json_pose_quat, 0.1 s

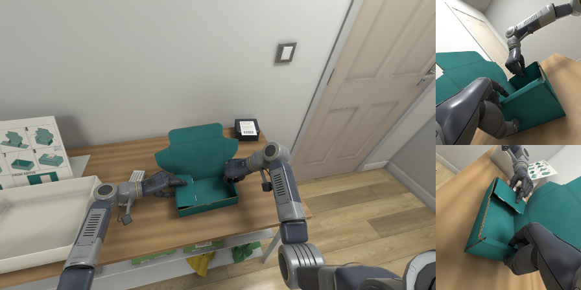R 527 -106 45, 17 7 -98, 15 98 10, 0, tips 11 39 123, 17 56 123, 7 45 62, -10 43 56, -22 41 51. L 509 107 50, 21 -59 -78, -26 73 -63, 30, tips 14 -20 124, 15 -86 126, 6 -44 71, -10 -40 63, -21 -39 57. Base. Camera 113 -8 659, 72 -7 -69, -10 -99 0
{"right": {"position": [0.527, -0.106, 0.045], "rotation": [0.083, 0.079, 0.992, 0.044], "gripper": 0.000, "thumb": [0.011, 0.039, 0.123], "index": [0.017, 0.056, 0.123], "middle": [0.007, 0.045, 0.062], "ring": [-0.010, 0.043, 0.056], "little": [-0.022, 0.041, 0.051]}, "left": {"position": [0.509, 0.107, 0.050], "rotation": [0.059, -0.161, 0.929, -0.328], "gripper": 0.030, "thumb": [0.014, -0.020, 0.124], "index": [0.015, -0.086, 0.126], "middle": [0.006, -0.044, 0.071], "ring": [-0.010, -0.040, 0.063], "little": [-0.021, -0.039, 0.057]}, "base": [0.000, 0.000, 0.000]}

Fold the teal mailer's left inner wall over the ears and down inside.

{"right": {"position": [0.525, -0.104, 0.038], "rotation": [0.078, 0.077, 0.993, 0.044], "thumb": [0.019, 0.071, 0.107], "index": [0.021, 0.032, 0.111], "middle": [0.007, 0.045, 0.063], "ring": [-0.011, 0.042, 0.056], "little": [-0.021, 0.041, 0.051]}, "left": {"position": [0.510, 0.105, 0.040], "rotation": [0.059, -0.159, 0.936, -0.309], "gripper": 0.025, "thumb": [0.015, -0.022, 0.123], "index": [0.015, -0.082, 0.126], "middle": [0.006, -0.043, 0.070], "ring": [-0.010, -0.040, 0.064]}}
